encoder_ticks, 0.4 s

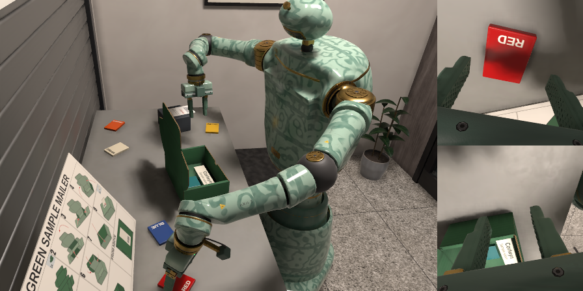R joints 89 67 -75 133 127 -106 9, 378 -233 160, -1 17 -99, -100 0 1, 45. L joints 94 40 -98 50 126 -81 -19, 653 365 58, 13 -16 -98, 76 65 -1, 85. Torso joints 262. Base. Camera 820 909 790, -36 -76 -53, -92 40 5
3059,2808,1193,3564,3494,846,2154,45,3118,2501,931,2616,3478,1131,1834,85,262,0,0,2048

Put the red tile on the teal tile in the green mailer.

3060,2808,1193,3564,3494,846,2155,45,3098,2472,898,2588,3484,1182,1814,85,262,0,0,2048
